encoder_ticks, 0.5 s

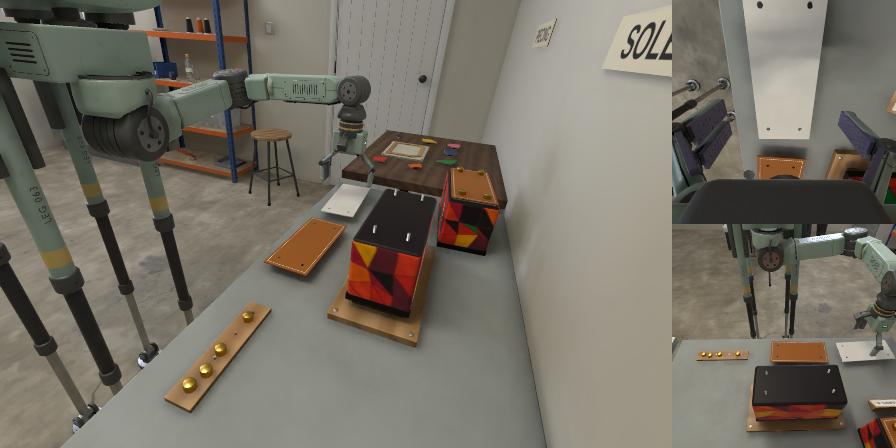R joints -93 97 85 102 81 94 82, 599 336 866, 0 -1 -100, 100 -1 0, 120. Torso joints 617. Base. Camera 804 -490 1209, -23 84 -49, 95 30 6
985,3156,3013,3206,2974,3114,2979,120,617,0,0,2048

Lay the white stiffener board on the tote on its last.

984,3146,3025,3204,2988,3104,2986,120,617,0,0,2048
